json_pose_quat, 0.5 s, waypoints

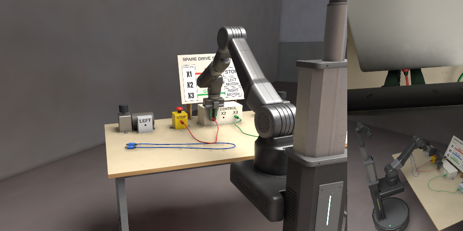R 711 -19 52, 14 0 -99, -1 -100 0, 15. Base. Camera -822 598 509, 94 -24 -26, -25 -97 -3
{"arm": {"position": [0.711, -0.019, 0.052], "rotation": [0.000, -0.998, 0.005, -0.069], "gripper": 0.015}, "base": [0.000, 0.000, 0.000]}

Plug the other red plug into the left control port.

{"arm": {"position": [0.712, -0.020, 0.053], "rotation": [0.000, -0.998, 0.006, -0.070], "gripper": 0.031}}
